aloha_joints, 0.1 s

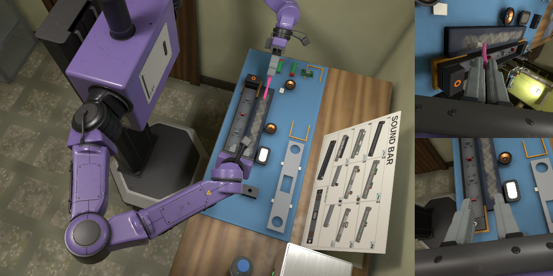R joints 106 71 66 121 114 56 -74, 426 -128 196, 0 72 -69, 100 0 0, 30. L joints 79 79 82 107 115 67 -13, 443 245 114, 0 -75 -66, 0 -66 75, 6. Torso joints 702. Base. Camera 485 -544 1160, -16 40 -90, 95 31 -2
[1.381, 1.385, 1.426, 1.859, 2.015, 1.174, -0.230, 0.07, 1.854, 1.233, 1.150, 2.118, 1.983, 0.985, -1.284, 0.32, 0.702, 0.000, 0.000, 0.000]

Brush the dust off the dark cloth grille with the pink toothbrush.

[1.349, 1.212, 1.466, 1.968, 1.931, 0.956, 0.114, 0.00, 1.854, 1.232, 1.150, 2.117, 1.984, 0.985, -1.284, 0.32, 0.701, 0.000, 0.000, 0.000]
